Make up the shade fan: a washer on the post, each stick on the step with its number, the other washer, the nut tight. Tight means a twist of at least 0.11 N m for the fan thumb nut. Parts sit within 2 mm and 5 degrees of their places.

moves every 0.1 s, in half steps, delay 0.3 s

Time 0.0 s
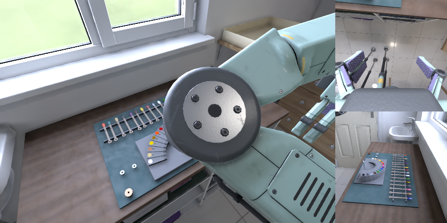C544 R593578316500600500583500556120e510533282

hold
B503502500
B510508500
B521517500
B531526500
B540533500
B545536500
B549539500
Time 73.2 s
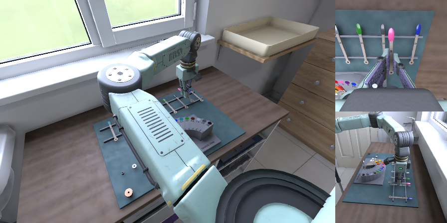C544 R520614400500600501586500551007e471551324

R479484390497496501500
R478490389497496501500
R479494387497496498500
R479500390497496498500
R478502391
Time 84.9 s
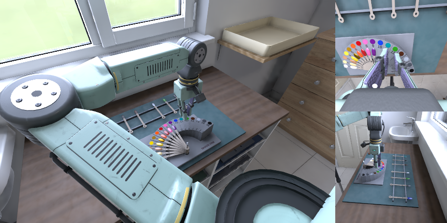C544 R517607362500600499589500545015e451542296

R534510606
R533514604502496501500
R533520604
R533528601
R531536596504498500500
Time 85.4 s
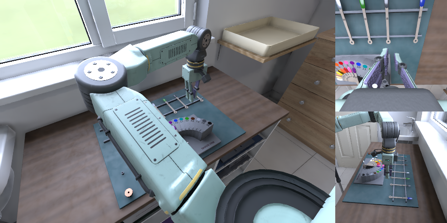C544 R526609389500600499588500548015e467545318

R525548574504496500500
R515550547
R505542524502498501500
R501528507
hold
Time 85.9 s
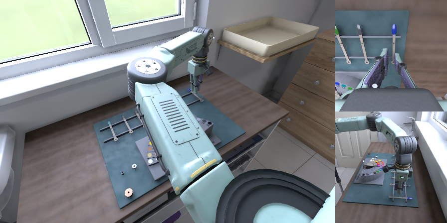C544 R534617412500600499586500550015e486553334

hold
R499500502
hold
hold
hold
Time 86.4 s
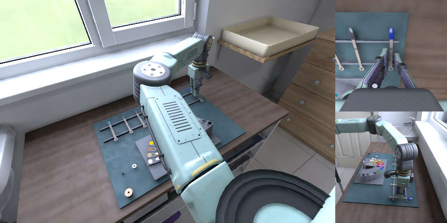C544 R534622413500600500586500551015e489557335

R500508500
R500516500
R501520498
R501516498
hold
R500504500
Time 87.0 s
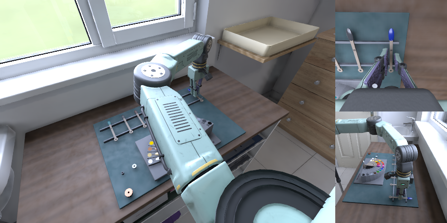C544 R534624413500600500586500551015e489558336

hold
R500500500500500500486
hold
hold
hold
hold
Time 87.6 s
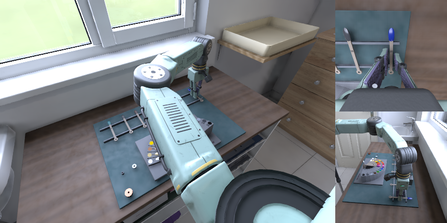C544 R534626413500600500586500551014e489559336

hold
R500494500
R500482500
R498462492500502500500
R492440477500506500500
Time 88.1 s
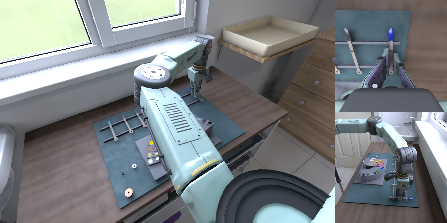C544 R534626413500600500586500551007e489559336

R483432456500508500500
R478438433500510500500
R474450412498510499500
R471462401498510499500
R467474399497510501500
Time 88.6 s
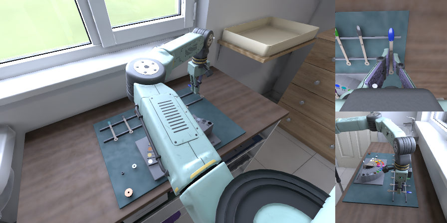C544 R533615409500600501588500548007e484552332

R467482395497510501500
R469488396497510498500
R467492395497510498500e438482422
R467496392496510500500
R467498392497510501500
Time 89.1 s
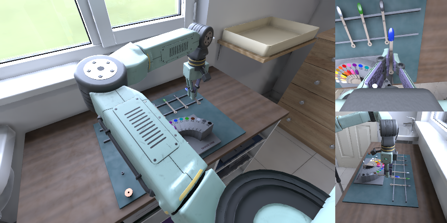C544 R525606384500600501592500540007e465544316

R467500395497510501500
R467502395498510499500
R472504406498508499500
R478506425498506499500
R485510453497504501500
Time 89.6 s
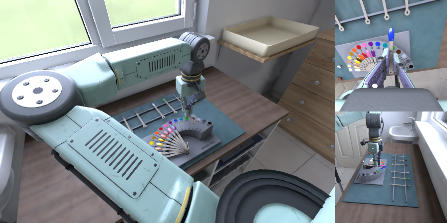C544 R517605357500600501595500532007e451541295

R492514477
R498514492
R499512497
hold
hold
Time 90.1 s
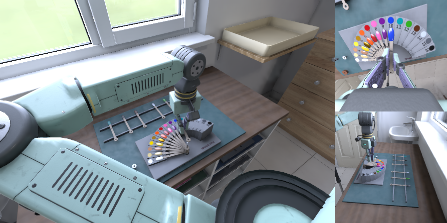C544 R512606341500600501596500527007e444542280

hold
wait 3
R500508500
R500514500
R500518500
R499518502500502500500
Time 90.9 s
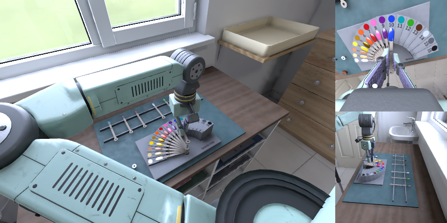C544 R511608340500600500596500527007e444543280

R500524500
R500530500
R500526500
R500518500
hold
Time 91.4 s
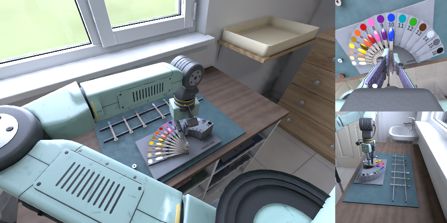C544 R511614340500600500597500526007e443545281

hold
hold
R500500500500500500510
R500500500500500500507
hold
hold
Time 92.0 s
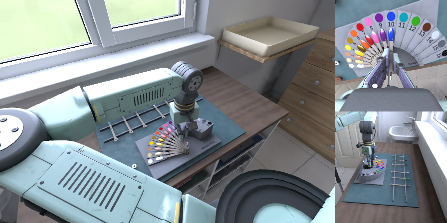C544 R511617340500600500597500526007e443547282

R500496500
R500486500
R487480502500498500500
R468478507500496500500
R443482512500494500500
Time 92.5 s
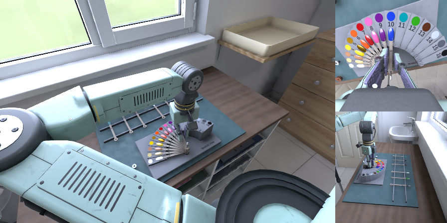C544 R512617340500600500597500526015e443546282

R419488517500492500500
R403492521500490500500
R396496522500490500500
R394500521500490500500
R396502522500490500500
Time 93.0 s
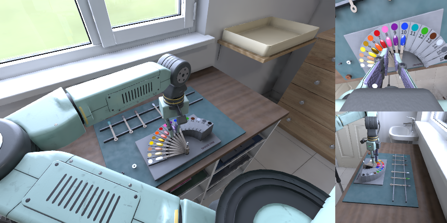C544 R501612342500600500595500530015e441546274

R396504522499490502500
R393504523501490503500
R393506523501490503500
R396510522502490501500
R399516521500490500500
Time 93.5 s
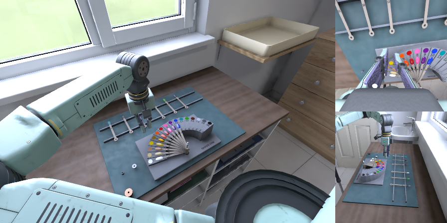C544 R474611348501600500592499539015e439549265

R400522522501490503500
R413530520501490503500
R437536515
R461536508502496501500
R484528505
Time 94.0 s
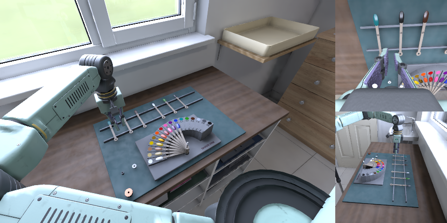C544 R446615354501600500588500547015e438553264

R497516501
R502508501
hold
hold
hold
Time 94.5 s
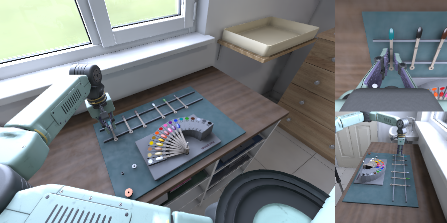C544 R437622356501600500587499550015e437557265

hold
R500508500
R500516500
R500520500
R502514501
R500508500
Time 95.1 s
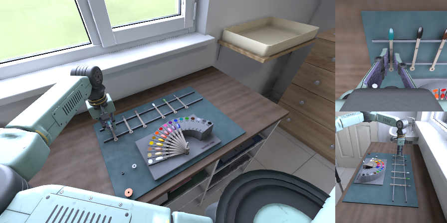C544 R437623356500600500587500550015e437558265

R500502500
hold
R500500500500498500486
hold
hold
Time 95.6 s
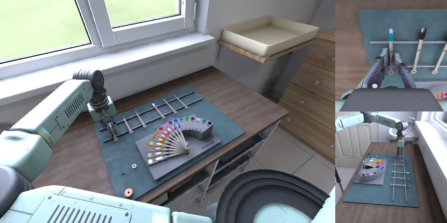C544 R437626356500600500587500550015e437559265

hold
hold
hold
R500498500
R500488500500502500500
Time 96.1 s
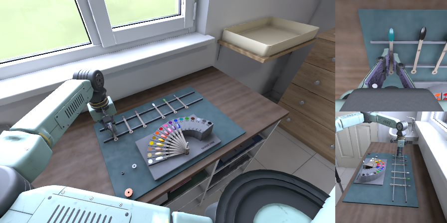C544 R437626356500600500586500551008e437559265

R503472499
R515450497500506500500
R533432494500510500500
R561432489500514500500
R585444484498516499500
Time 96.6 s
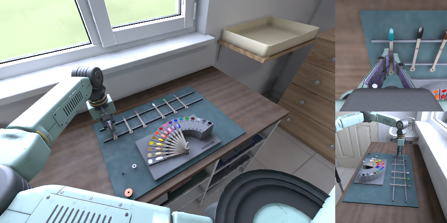C544 R438622356500600500587500550007e437558265

R600458481498518499500
R606470479498516499500
R607480477498516499500
R610484479498516499500
R608490480499516497500
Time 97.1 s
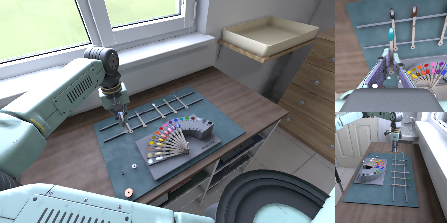C544 R454609353499600501592500539007e438549263

R612494480499516497500
R610498479499516497500
R611500478498518499500
R606502479500516500500e514482545
R603504480501514498500
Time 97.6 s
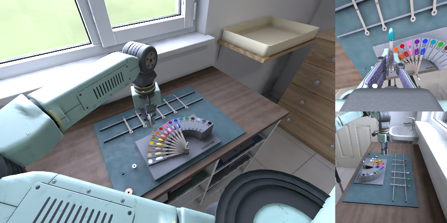C544 R485605346500600500597500524007e440545267

R590504482499514497500
R566506489499510497500
R538510494
R518514496500502500500
R503512499
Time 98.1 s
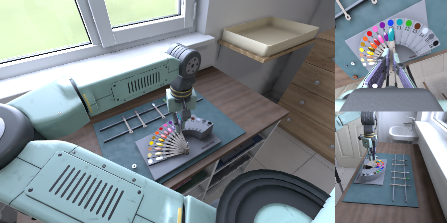C544 R510605341500600500599500511007e444541279

R500510500
hold
R500502500
hold
hold
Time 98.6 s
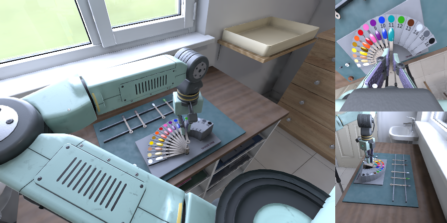C544 R514608341500600500600500509007e445542283

hold
R500504500
R500510500
R500516500
R500518500
R500522500
R500526500
R500522500
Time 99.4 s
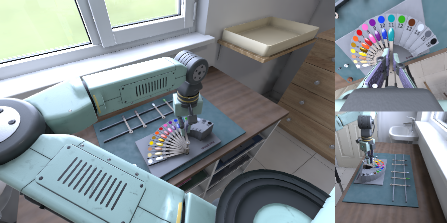C544 R514610341500600500600500509007e444543283

R500514500
R500508500
hold
hold
hold
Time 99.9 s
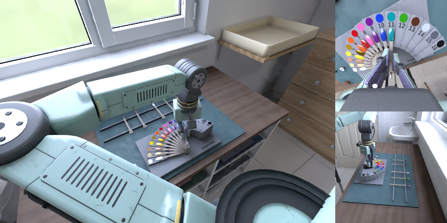C544 R514615341500600500600500509007e444545284

R500498500500500500510
R500498500500500500507
hold
hold
R500494500
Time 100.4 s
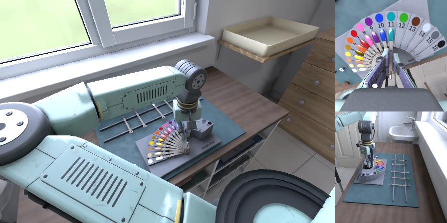C544 R514616341500600500600500509011e444546284

R499484502
R497472514500496500500
R491466536500490500500
R483470564500484500500
R476482587500480500500
